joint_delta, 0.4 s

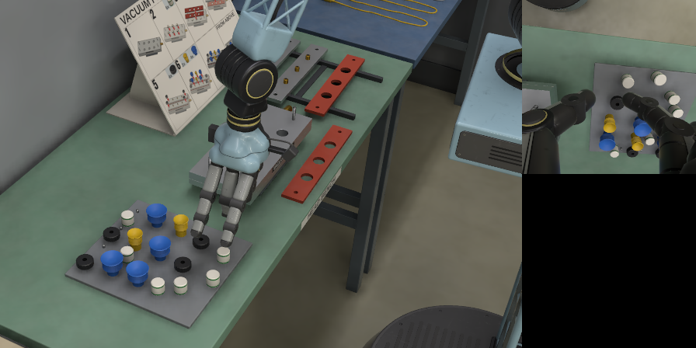R joints -22 40 16 118 -22 24 -33, 523 335 120, 0 3 -100, 4 100 3, 34, tips 0 -30 176, 30 125 157, 0 28 178, -30 119 162. Torso joints 661. Base. Camera 105 1472 1144, 25 -75 -62, -93 -35 5

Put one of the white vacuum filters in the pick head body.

R503510522473483526457501t500500500i500500500m500500500r500505496 B500500500
